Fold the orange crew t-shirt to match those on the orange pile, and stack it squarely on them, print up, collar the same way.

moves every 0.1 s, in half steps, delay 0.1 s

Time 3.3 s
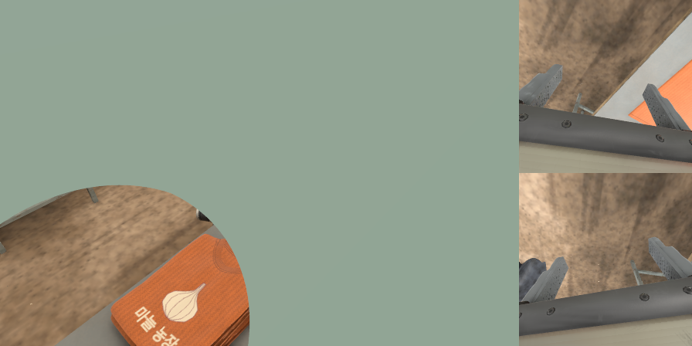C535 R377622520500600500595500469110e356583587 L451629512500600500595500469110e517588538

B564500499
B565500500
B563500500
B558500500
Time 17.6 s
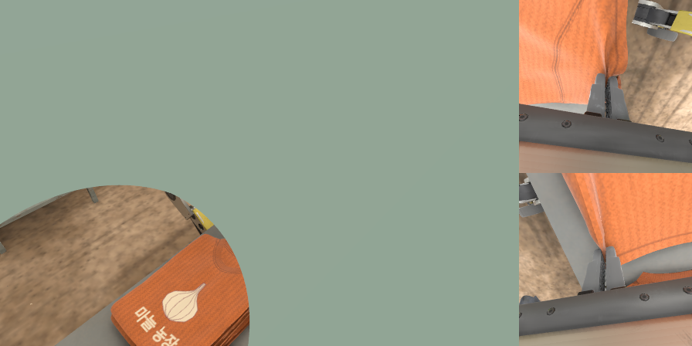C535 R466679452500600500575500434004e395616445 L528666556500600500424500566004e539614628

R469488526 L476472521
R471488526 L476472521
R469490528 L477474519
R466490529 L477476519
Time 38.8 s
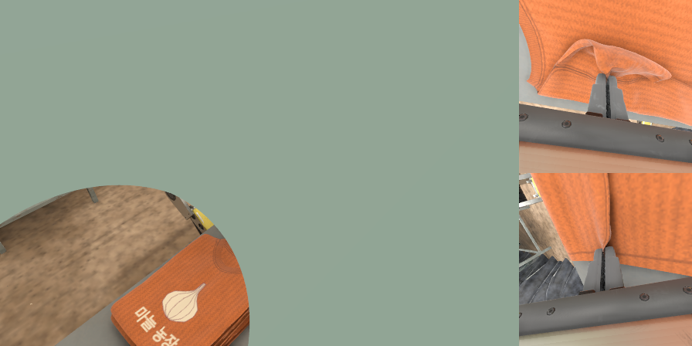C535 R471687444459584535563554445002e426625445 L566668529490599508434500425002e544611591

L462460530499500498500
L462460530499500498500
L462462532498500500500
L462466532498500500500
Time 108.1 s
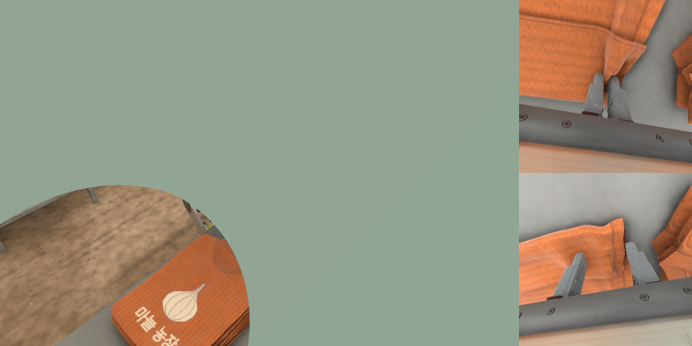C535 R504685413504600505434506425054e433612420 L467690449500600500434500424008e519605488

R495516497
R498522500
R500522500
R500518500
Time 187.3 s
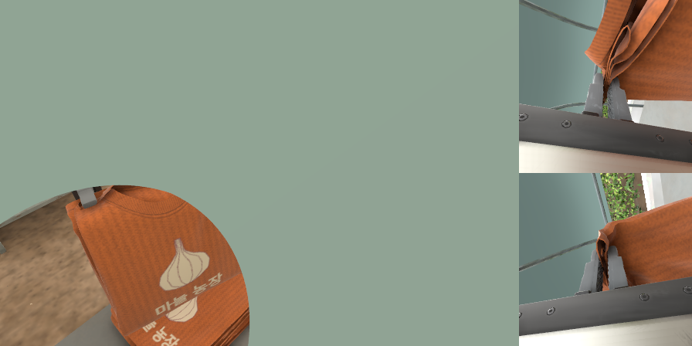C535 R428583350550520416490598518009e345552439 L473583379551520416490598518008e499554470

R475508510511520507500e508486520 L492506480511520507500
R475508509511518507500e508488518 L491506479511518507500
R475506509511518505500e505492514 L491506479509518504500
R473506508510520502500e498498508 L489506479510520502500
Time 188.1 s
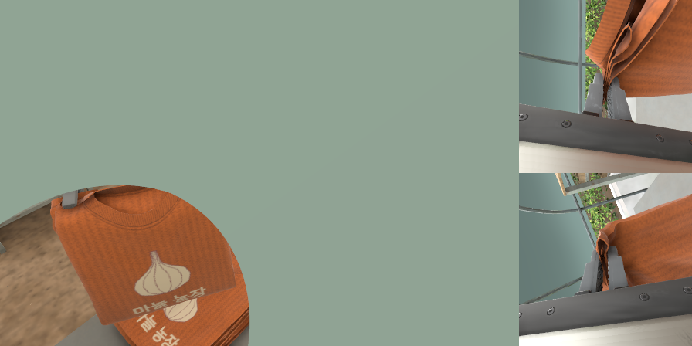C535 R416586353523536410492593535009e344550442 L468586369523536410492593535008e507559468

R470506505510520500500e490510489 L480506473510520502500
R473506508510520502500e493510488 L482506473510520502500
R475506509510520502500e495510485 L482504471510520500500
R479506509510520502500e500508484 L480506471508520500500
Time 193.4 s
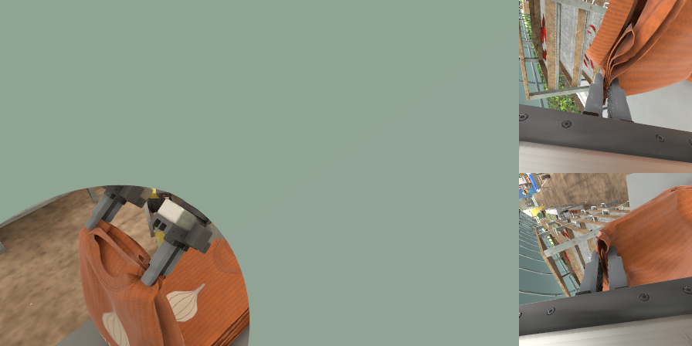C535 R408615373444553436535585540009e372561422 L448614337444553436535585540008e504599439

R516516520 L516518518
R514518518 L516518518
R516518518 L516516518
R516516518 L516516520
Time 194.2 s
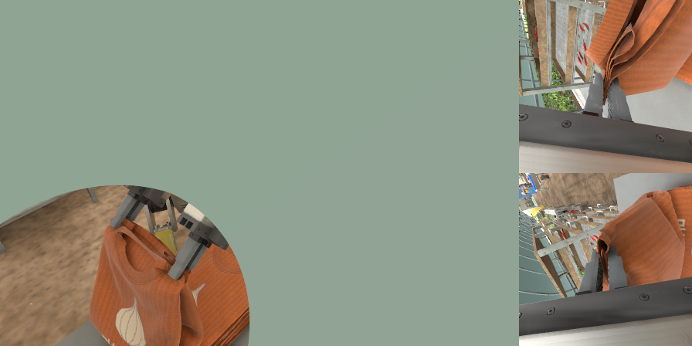C535 R415622381444553436535585540009e380563422 L455622346444553436535585540008e517602446

R516516518 L516518518
R516516518 L516518518
R514516518 L514518518
R514518518 L514518518
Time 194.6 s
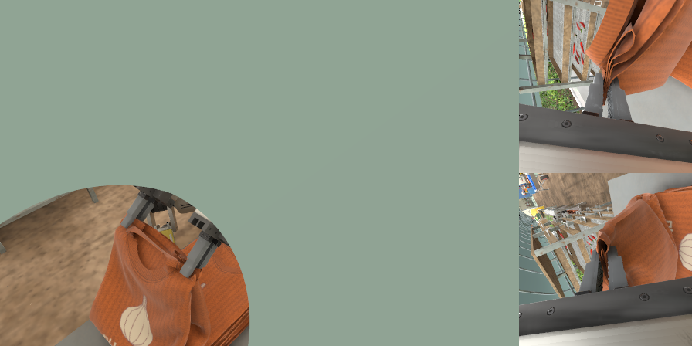C535 R419626385444553436535585540009e385565422 L459626350444553436535585540008e521604449

R515520516 L514520518
R515520516e526500512 L514520518
R514518518e530492521 L516520518e517502516
R514518518e527496517 L516518518
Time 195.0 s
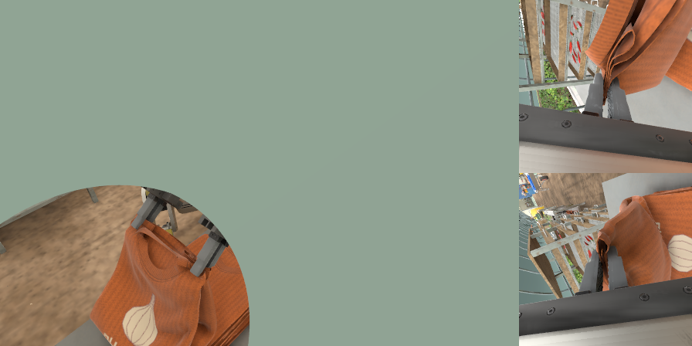C535 R422630389444553436535585540009e390565425 L462630353444553436535585540008e526606453

R514520518 L515518516
R515522516 L513522515
R515520516 L513520515
R515520516 L515518516
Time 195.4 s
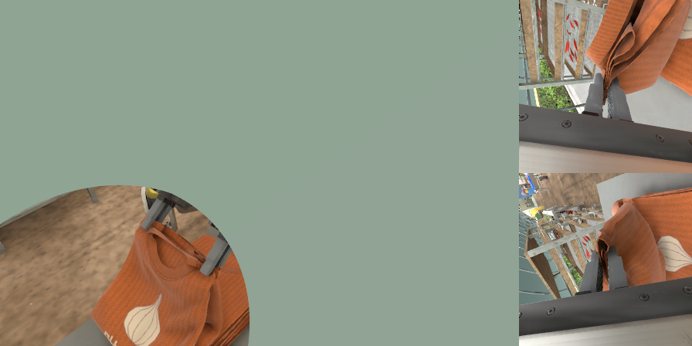C535 R425635392444553436535585540009e395567425 L465635357444553436535585540008e529607456

R511516513 L511516513
R508512510 L508512510
L503506505
hold
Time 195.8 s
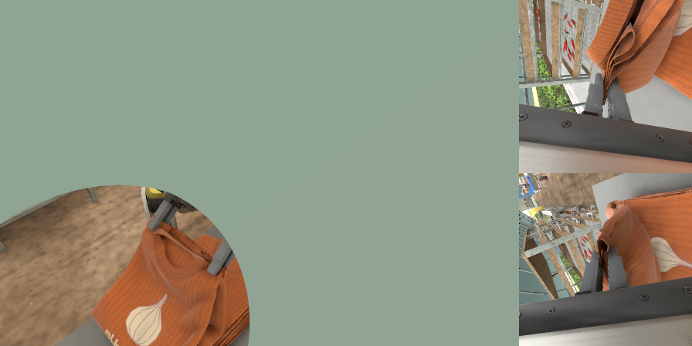C535 R427637395444553436535585540009e398568426 L467637359444553436535585540008e531609459

L500500500
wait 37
L498500500 B500500501
R498500500 B500500502
L496500499 B500500504
R496500499500502500500 L495500497500502500500 B500500506
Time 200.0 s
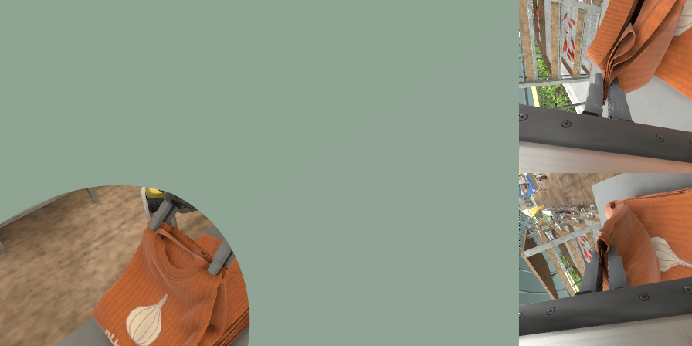C535 R427637394445553436535585540009e398568425 L468637359445553436535585540008e531609459

R494500501 L491500496 B500500508
R492500500500504498500 L489500495500502500500 B500500510
R488500499 L485500494500504500500 B500500512
R486500499500504500500 L483500494500504500500 B500500513
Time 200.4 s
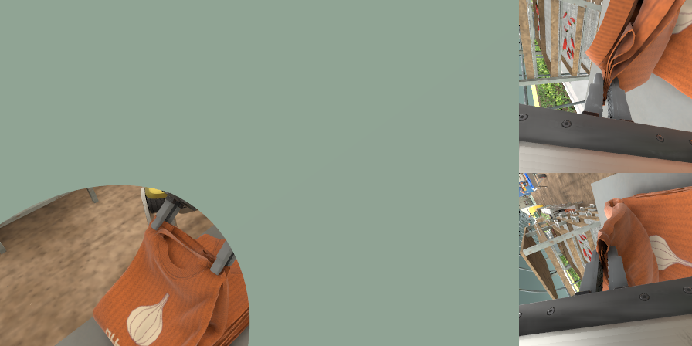C535 R429637395445554436535584540009e399568424 L469637360445553435534585540008e531609461

R484500498500506500500 L479500493500504498500 B500500514
R480500497500506500500 L475500492500506498500 B500500516
R478500497500506500500 L472500489500506500500 B500500517
R478500497500506500500 L470500489500506500500 B500500518
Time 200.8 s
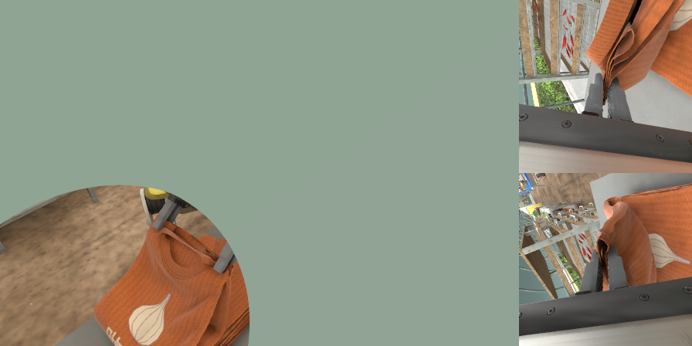C535 R430637395446553435535585541009e400567423 L471637360446553435534585541008e530610462

R474500496500508500500 L468500486500506500500 B500500520
R472500495500508500500 L466498486500508500500 B500500521
R472500497500508500500 L464500485500508500500 B500500521
R470500497500508500500 L461500484498508500500 B500500522
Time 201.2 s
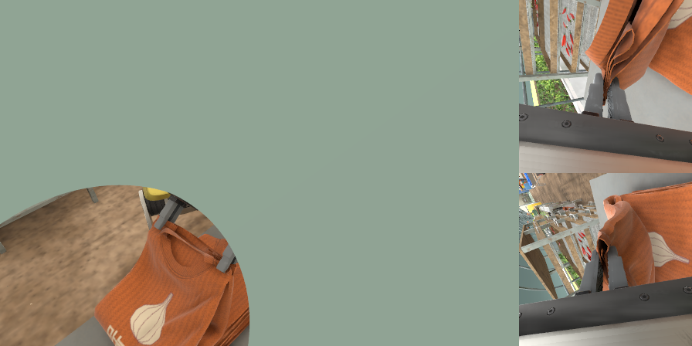C535 R431637395446553435534585541009e402567420 L472637361446553435534585541008e528611464

R470500495500508500500e484492498 L459500484498508500500 B500500523
R468500495500508500500 L459500484500508500500 B500500524
R468498497498510500500 L457500484500508500500 B500500524
R466500496500510498500 L455500483500510500500 B500500524
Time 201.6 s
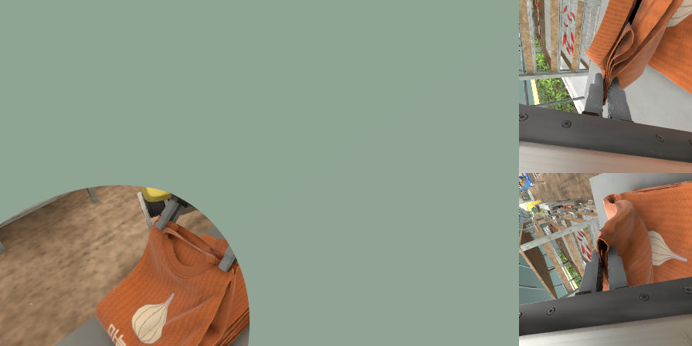C535 R431637395447553434533585541009e404565418 L473637361447553434533585541008e525612466

R464500496500510500500 L455498481500510500500 B500500523
R464500496500510500500 L453498481500510500500e469496468 B500500523
R466500496500510500500 L453500483500508498500 B500500524
R466500496500510500500 L457500484500508498500 B500500524
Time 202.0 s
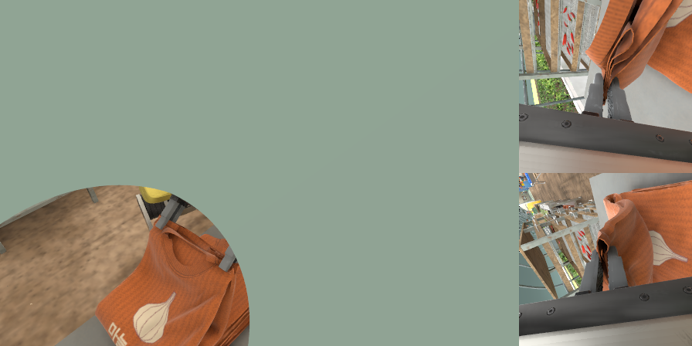C535 R431637395447553434534585541009e406564415 L473637361446553434533585541008e521612467

R468500495500510500500 L457500482500510500500 B500500523
R466500494500510500500 L455500481500510500500 B500500521
R466500496500510500500 L455500481500508500500 B500500521
R468500497500508498500 L459500484498508500500 B500500520
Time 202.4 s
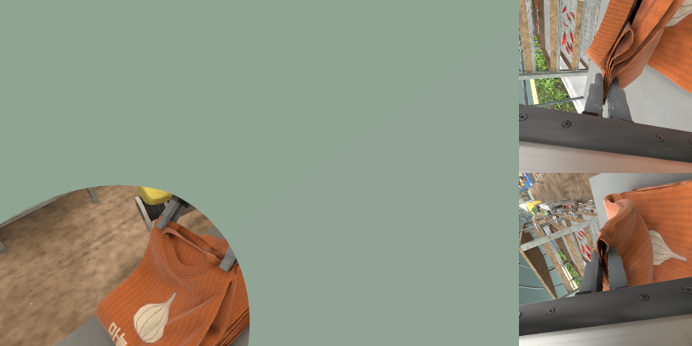C535 R431637395446553434534585541009e407564412 L473637361447553434533585541008e516613468

R470500495500508500500 L462500485498508500500 B500500519
R470500495500508500500 L462500485500508500500 B500500518
R472500497500508500500e484492498 L462500485500508500500 B500500517
R474500498500508500500e486492499 L464498485500506500500 B500500515
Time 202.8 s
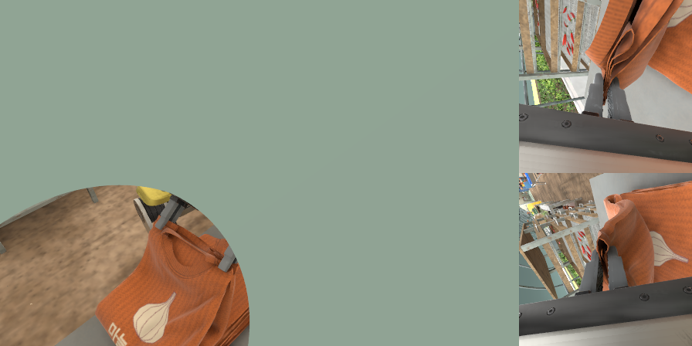C535 R431637395447553434534585541009e408563411 L472638361446553434533585541008e512614468

R476500496500508500500 L468498488500506498500 B500500514
R478500497500506498500 L470500489500506498500 B500500512
R480498497500506500500 L474500490500506500500 B500500510
R482498498500506500500 L476500490500506500500 B500500509
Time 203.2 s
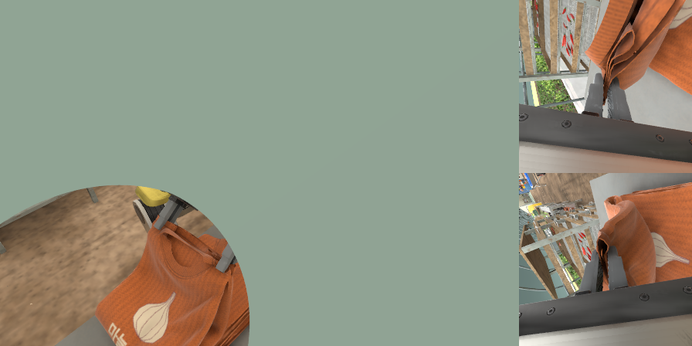C535 R430637395446554435535584541009e408562409 L471637360446553435534585541008e508614468

R484500498 L480500491 B500500507
R486500499500504500500 L483500494500504500500 B500500505
R490500498 L487500495 B500500504
R492500498 L489500495500502500500
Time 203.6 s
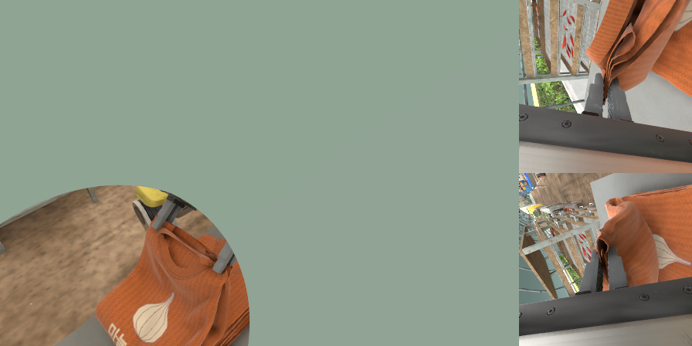C535 R429637395445553436535585540009e408562408 L469637360445553435534585540008e505614467

R494500501500502498500 L490500498
R494500501 L492500498500502500500
R496500499500502500500
L498500500
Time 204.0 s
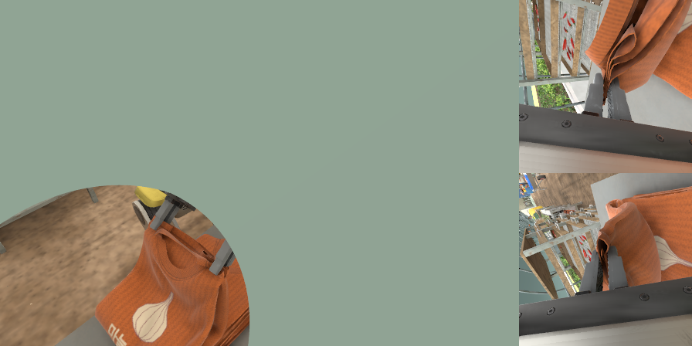C535 R428637395445554436536584540009e407561408 L468637359444553436534585540008e504614466

hold
hold
hold
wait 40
R503504505 L505504505
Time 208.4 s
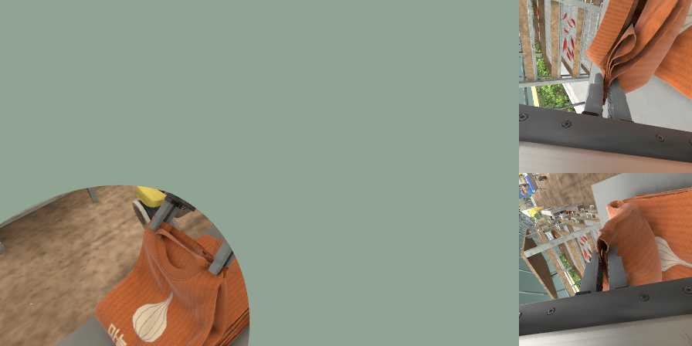C535 R428637394444553436535585540009e407561408 L468637359444553436534585540008e504614466

R507508512 L507508512
R510510517 L512512517
R512512519498500501500 L514514518
R514516520 L514514520498500501500
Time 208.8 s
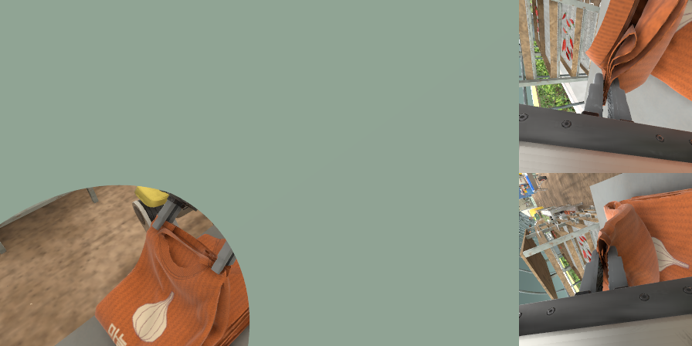C535 R429639397444553436535585540009e412563409 L470639362444553436534585540008e508616469

R514516520 L514516520
R512516519500500500500 L514516518
R512518519 L512518517500502500500
R514518518498500501500 L512518517
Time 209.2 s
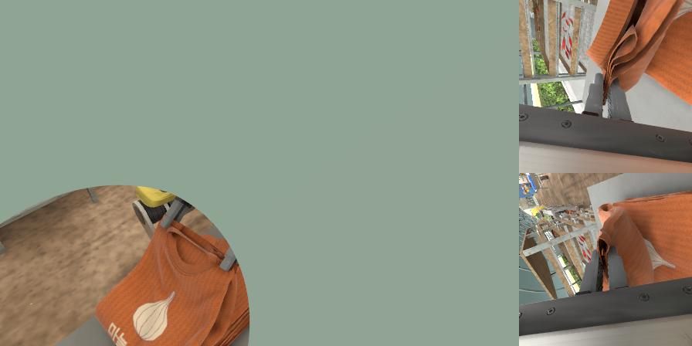C535 R432643401444552436534585539009e418565411 L473643366444552435534586539008e513619474

R514518518 L514518518498500501500
R512518517 L514518518498500501500
R510520517500500502500 L512520517
R510520517498500501500 L510518517498500501500
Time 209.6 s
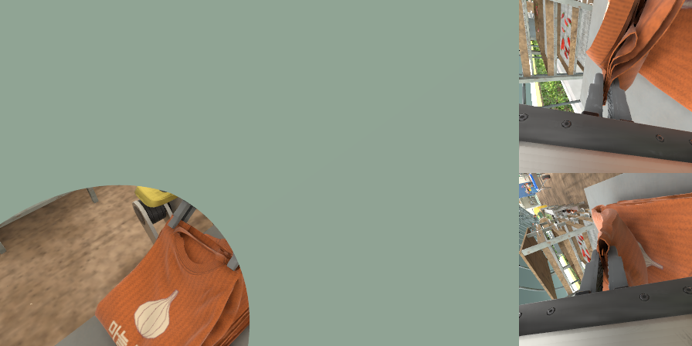C535 R435647405443551435533586538009e425569413 L476647370443550435533586538008e517622478

R513520515 L513520515
R513520515498500500500 L513520515
R511520515498500501500 L511522515498502501500
R511520515 L511522515
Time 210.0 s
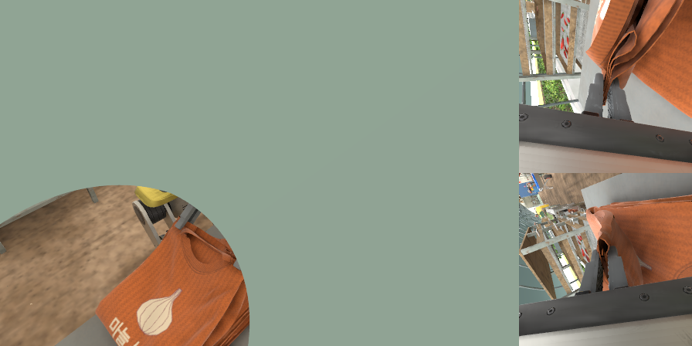C535 R438652409443549434532587537009e431573415 L478651373443549434532587537008e520626482

R511522513498502501500 L511520515498500501500
R511522515 L511522515
R511522515 L511522513500500502500
R511522513498500501500 L511522513498500501500
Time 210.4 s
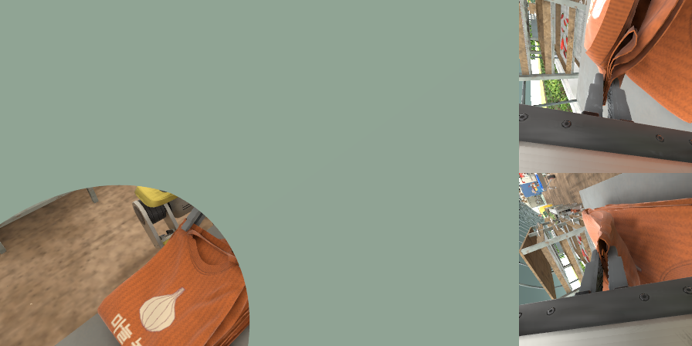C535 R440656412442547434531588535009e436577417 L481656377442547433531588535008e522630485

R509522513 L509522513
R508518510 L510520511
R506514508500500500500 L504512507500500502500
L501506502
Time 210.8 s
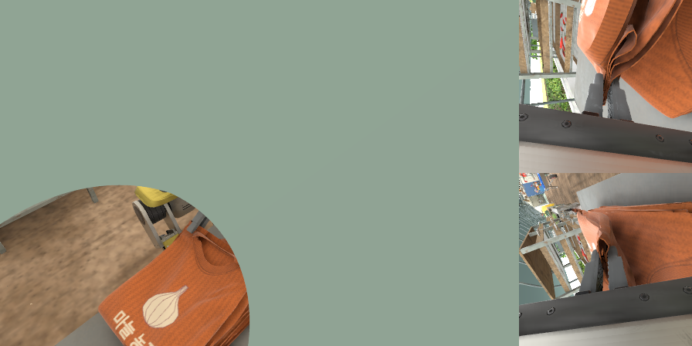C535 R442661414441546433530589534009e440581419 L483661379442546433530589535008e523633488

hold
hold
hold
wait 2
R501504502498500501500 L501502502498500500500
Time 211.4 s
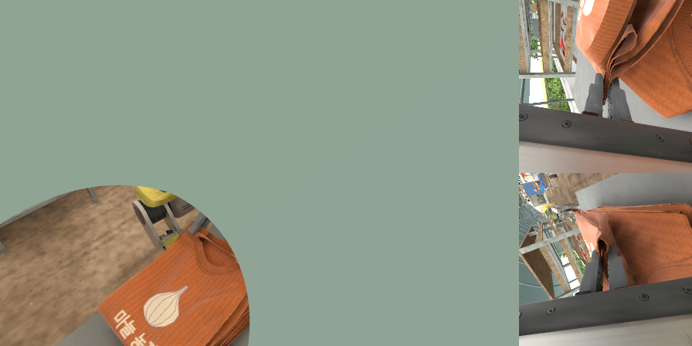C535 R442661415442546433530589534009e440582419 L483661379442545433529589535008e523634488

R505508505 L505506505
R506510508498500501500 L508510508498502501500
R506512510495500503500 L508512510495502503500
R508514510495500503500 L508516510495500503500
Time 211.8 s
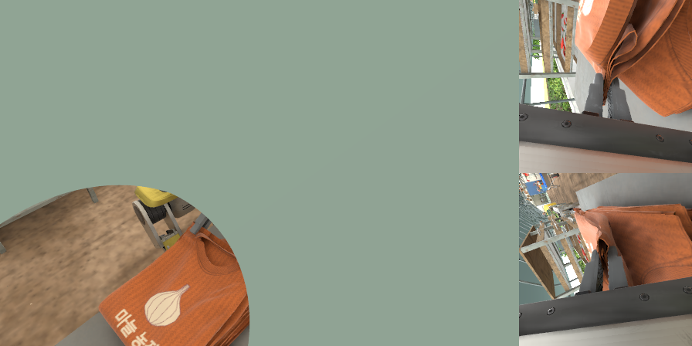C535 R443663416441544432529590533009e443585421 L484663380441544432529590533008e523636490

R510514511497500503500 L508514510495500503500
R508512508497500503500e511528498 L508514510497500503500
R506512508496500501500e510530494 L508514510497500503500
R508514508496500501500 L508514508
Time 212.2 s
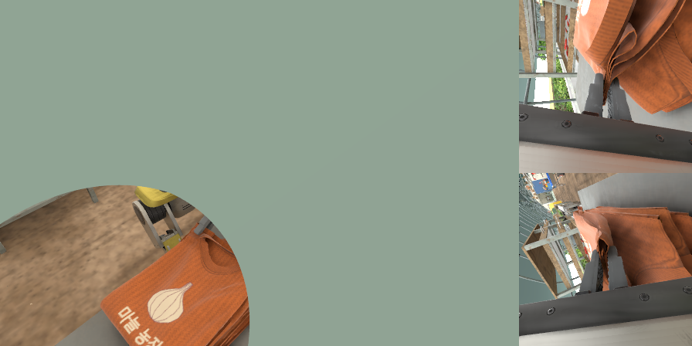C535 R445666418440540431526592530009e445590422 L486666383440540431526592530008e523640493

R508514510498500501500 L508512508498500501500
R506512508498500501500 L506512508498500501500
R503508503498500501500 L505508505498500501500
R501504502 L501504502
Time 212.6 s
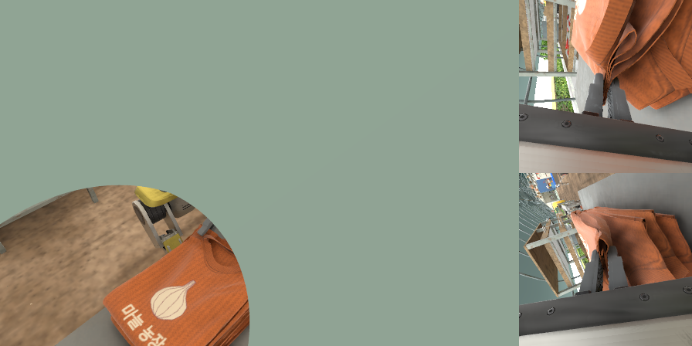C535 R447669419439538430525593528009e447594424 L487669384439538430525592529008e523643495

hold
hold
hold
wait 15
R500500500500500500535 L502500500500500500536
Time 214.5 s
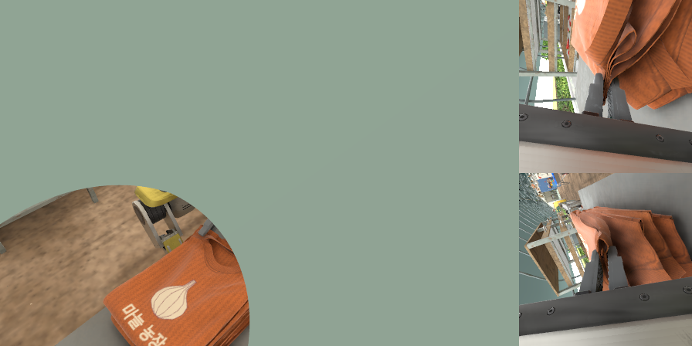C535 R447669420439537430525593528009e448594424 L487669384439538430525593528008e523643495

hold
hold
hold
hold
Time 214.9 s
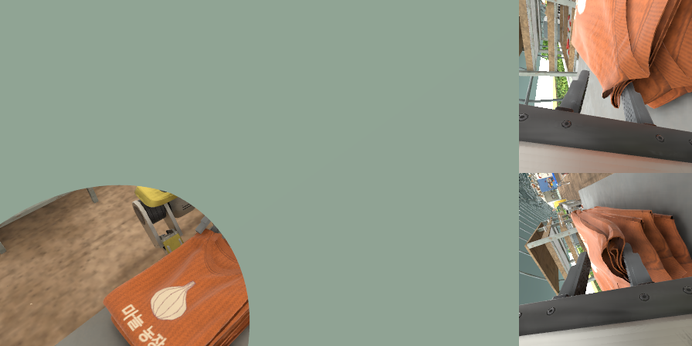C535 R447669419439537430524593528043e448594424 L488669384439538430525593528044e523643495

hold
R501500502
R505500505 L503500503
R508502510502502499500 L508500508
R511502513 L511500513502500500500
R515500516502500499500 L513500513502500499500
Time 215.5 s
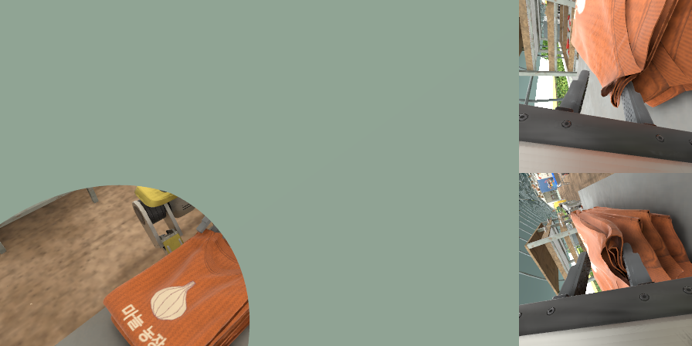C535 R448669421439538431525593529043e448594425 L489669386439538430525593529044e524643496

R516500518503500497500 L513498515
R514498518503500497500 L514498518503500497500
R513498515503500497500 L514498518505500497500
R513498515505500497500 L513498515505500497500
